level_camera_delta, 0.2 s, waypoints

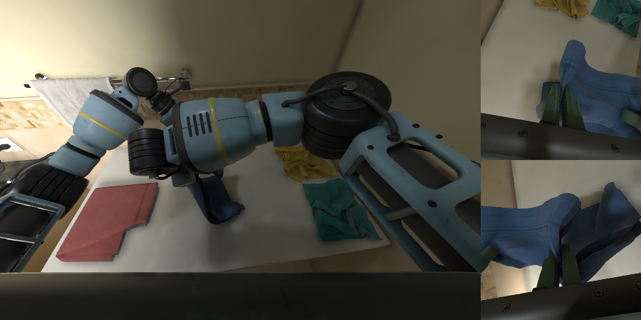R -129 369 324, 15 82 55, 27 50 -82, 6. L -151 336 457, 54 83 11, 24 -3 -97, 6. Base. Head 0 46. Camera 1416, 0 72 70, 100 0 0

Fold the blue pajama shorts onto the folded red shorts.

R495504498499499500498 L495504499500500500502 B500500500 E500500
